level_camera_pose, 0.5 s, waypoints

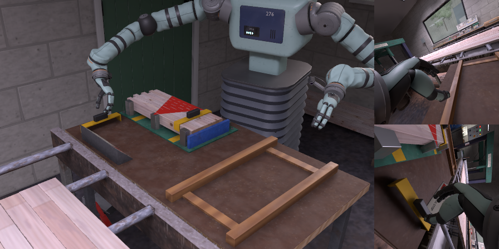R -331 627 1387, -30 90 -31, 72 0 -70, 45, tips 12 10 104, 18 69 105, 4 68 105. L 398 527 1057, -46 83 -31, 13 40 91, 51, tips 13 -8 104, 18 -71 105, 4 -71 105. Base. Camera 705, 0 45 89, 100 -1 0
R417657597470590469572500430045t500500500i500500500m500500500 L600632514454583469513540591051t500500500i500500500m500500500 B500500500

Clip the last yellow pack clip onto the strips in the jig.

R417659596469590469571500430033t500509500i500492500m500491500 L600632514454583470513540591050
